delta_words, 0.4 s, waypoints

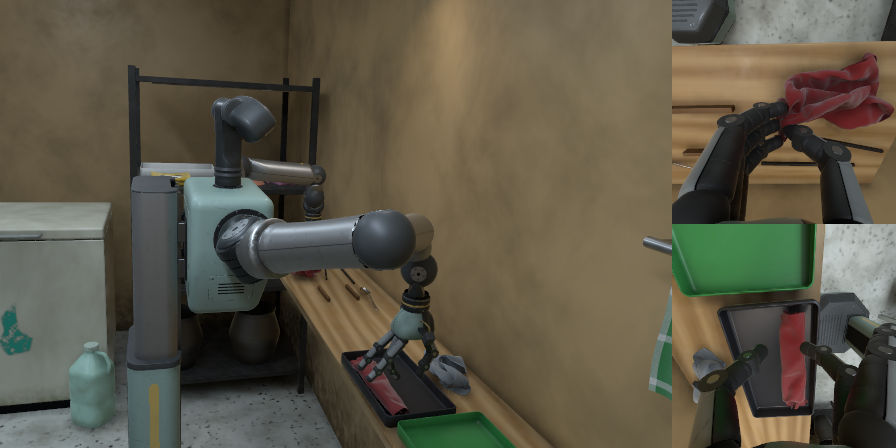R 194 583 1132, 0 100 0, -95 0 -31, 36, tips 0 -28 145, 23 100 132, 0 26 147, -23 102 129. L -54 607 2006, 1 100 -1, -20 1 98, 0, tips 0 6 143, 23 -6 145, 0 -11 147, -23 -6 145. Base. Camera 691, 1 23 97, 100 -6 0

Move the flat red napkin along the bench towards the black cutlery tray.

R up 19 open 1t500500500i500504496m500500500r500500500 L up 19 tipaway 0t500495498i500501500m500506498r500500500 B500500500
